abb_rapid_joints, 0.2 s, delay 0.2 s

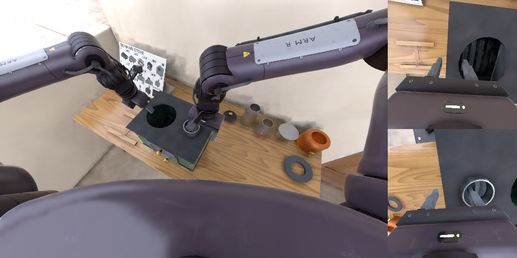R joints 115 19 -111 115 -67 21 -149, 366 -23 300, -10 2 -99, 43 90 -2, 70. L joints 101 62 -100 113 -74 -1 115, 487 236 298, 21 -13 -97, -44 -90 2, 50. Torso joints 720. Base. Camera 124 5 754, 50 2 -87, 4 -100 0
T_ROB_R: MoveAbsJ [114.7,18.5,-110.9,115.1,-66.8,21.2,-148.8], vmax, fine, tool0;
T_ROB_R: g_MoveTo 70.4;
T_ROB_L: MoveAbsJ [100.8,61.6,-100.1,113.1,-74.0,-0.7,115.4], vmax, fine, tool0;
T_ROB_L: g_MoveTo 49.8;
Set_torso [719.7];
Set_base [0.0,0.0,0.0];

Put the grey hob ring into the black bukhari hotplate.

T_ROB_R: MoveAbsJ [126.5,20.9,-107.0,118.8,-69.4,31.8,-133.8], vmax, fine, tool0;
T_ROB_R: g_MoveTo 34.4;
T_ROB_L: MoveAbsJ [112.3,70.1,-103.4,114.5,-75.3,5.6,107.6], vmax, fine, tool0;
